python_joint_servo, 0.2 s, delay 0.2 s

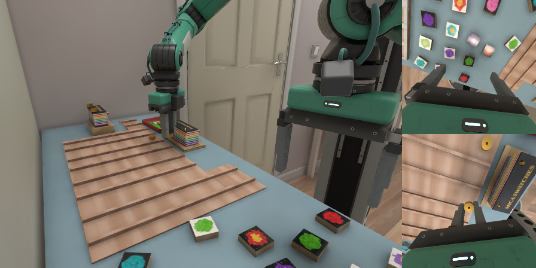R joints 11 58 -46 105 49 -71 -67, 416 -383 70, 1 0 -100, -97 -25 -1, 22. L joints 38 23 -66 97 44 -94 62, 496 66 138, 0 0 -100, 0 -100 0, 110. Torso joints 870. Base. Camera 816 143 304, -67 -66 -34, -70 71 0
right.servo_j([0.196, 1.012, -0.798, 1.826, 0.849, -1.247, -1.164])
right.gripper.move(0.022)
left.servo_j([0.666, 0.398, -1.146, 1.700, 0.761, -1.642, 1.086])
left.gripper.move(0.110)
torso.move(0.870)
base.move(0.000, 0.000, 0.000)

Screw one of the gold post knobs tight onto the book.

right.servo_j([0.244, 1.165, -0.957, 1.962, 0.873, -1.156, -1.949])
right.gripper.move(0.020)
left.servo_j([0.666, 0.398, -1.146, 1.701, 0.761, -1.642, 1.087])
